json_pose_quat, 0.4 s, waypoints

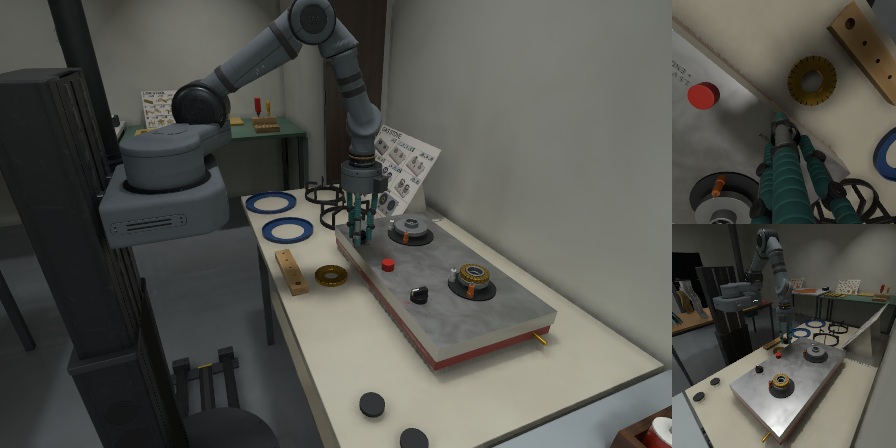R 488 49 119, 0 0 -100, -100 10 0, 36. Base. Camera 109 -728 588, 33 83 -45, 93 -37 1
{"arm": {"position": [0.488, 0.049, 0.119], "rotation": [0.000, -0.671, 0.741, -0.003], "gripper": 0.036}, "base": [0.000, 0.000, 0.000]}

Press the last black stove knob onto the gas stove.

{"arm": {"position": [0.518, 0.074, 0.121], "rotation": [0.003, -0.559, 0.829, -0.003], "gripper": 0.000}}
